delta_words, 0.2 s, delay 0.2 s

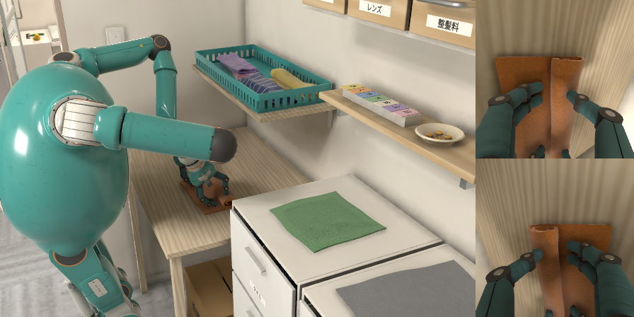R -85 833 1439, 42 88 21, -82 47 -34, 36, tips 0 -27 146, 12 26 147, -12 26 147. L -151 834 1578, 44 88 15, 81 -47 35, 36, tips 0 27 146, 12 -26 147, -12 -26 147. Base. Camera 868, -1 43 90, 100 3 0

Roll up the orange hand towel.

R right 10 away 4 tipaway 1 tipright 2 open 2t500499500i500500500m500500500 L right 10 up 1 away 4 tipaway 1 tipright 2 open 1t500501500i500500500m500500500 B500500500
